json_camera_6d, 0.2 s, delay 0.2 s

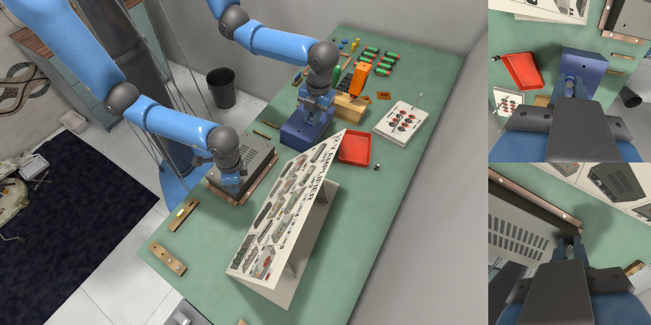R -29 72 789, 9 54 84, 7 84 -55, 18. L 217 -139 815, 9 54 84, -81 -45 38, 18. Base. Camera 780, -9 -54 -83
{"right": {"position": [-0.029, 0.072, 0.789], "rotation": [0.994, -0.105, -0.036, 0.068, 0.835, -0.546], "gripper": 0.018}, "left": {"position": [0.217, -0.139, 0.815], "rotation": [-0.585, 0.709, -0.395, -0.806, -0.453, 0.381], "gripper": 0.018}, "base": [0.000, 0.000, 0.000]}

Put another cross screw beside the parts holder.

{"right": {"position": [-0.029, 0.072, 0.791], "rotation": [0.994, -0.107, -0.038, 0.069, 0.835, -0.546], "gripper": 0.000}, "left": {"position": [0.217, -0.140, 0.815], "rotation": [-0.585, 0.708, -0.395, -0.806, -0.453, 0.381], "gripper": 0.000}, "base": [0.000, 0.000, 0.000]}
